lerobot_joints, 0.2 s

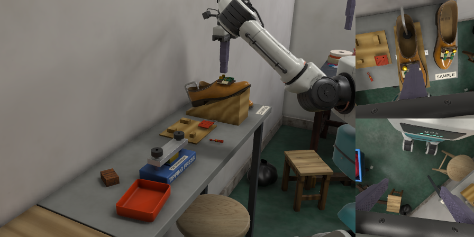R joints 162 9 -112 72 -21 108 -120, 303 -34 365, 0 0 -100, 0 100 0, 128. L joints -26 135 28 79 -50 92 65, 463 410 187, 0 0 -100, 81 -59 0, 0. Torso joints 199. Base. Camera -880 745 570, 91 -11 -39, -12 -99 0
{"right_j1.pos": 161.7, "right_j2.pos": 9.1, "right_j3.pos": -112.4, "right_j4.pos": 72.1, "right_j5.pos": -21.4, "right_j6.pos": 107.7, "right_j7.pos": -120.5, "right_grip.pos": 100, "left_j1.pos": -26.0, "left_j2.pos": 135.3, "left_j3.pos": 28.4, "left_j4.pos": 78.6, "left_j5.pos": -50.0, "left_j6.pos": 92.3, "left_j7.pos": 64.8, "left_grip.pos": 0, "t1.pos": 199.0, "forward.pos": 0.0, "left.pos": 0.0, "turn_left.pos": 0.0}

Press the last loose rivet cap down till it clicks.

{"right_j1.pos": 161.7, "right_j2.pos": 9.1, "right_j3.pos": -112.4, "right_j4.pos": 72.3, "right_j5.pos": -21.4, "right_j6.pos": 107.6, "right_j7.pos": -120.4, "right_grip.pos": 100, "left_j1.pos": -24.6, "left_j2.pos": 136.7, "left_j3.pos": 28.9, "left_j4.pos": 76.5, "left_j5.pos": -48.6, "left_j6.pos": 95.2, "left_j7.pos": 64.3, "left_grip.pos": 31, "t1.pos": 199.1, "forward.pos": -0.2, "left.pos": 0.0, "turn_left.pos": 0.0}
